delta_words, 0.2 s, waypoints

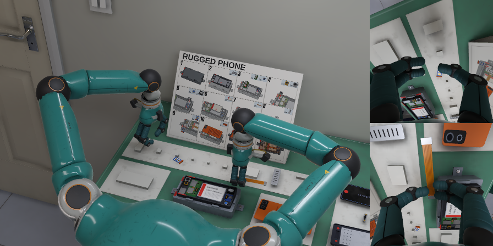R 146 1281 1255, 0 100 -1, -30 0 -95, 7, tips 0 -13 129, 12 11 130, -12 12 130. L -130 1254 1419, -1 100 0, 64 1 77, 23, tips 0 20 130, 12 -19 131, -12 -20 131. Base. Camera 1331, -1 64 77, 100 2 0

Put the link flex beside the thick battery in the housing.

R left 56 up 6 near 16 cw 1 close 3t500501499i500499499m500499499 L right 0 open 1t500500500i500500500m500500500 B500500500
